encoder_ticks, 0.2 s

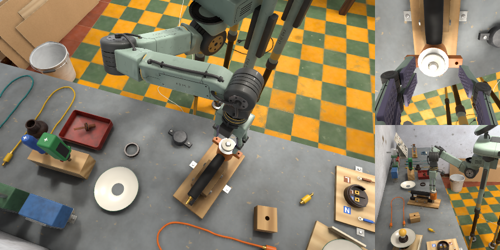R joints 7 109 -68 113 116 -100 102, 460 330 170, 0 1 -100, 18 -98 -1, 62. Torso joints 604. Base. Camera 750 466 824, -32 -34 -89, -74 68 0
2131,3288,1269,3336,3372,907,3208,62,604,0,0,2048

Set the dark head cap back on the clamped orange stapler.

2197,3279,1289,3372,3381,902,3185,99,604,0,0,2048
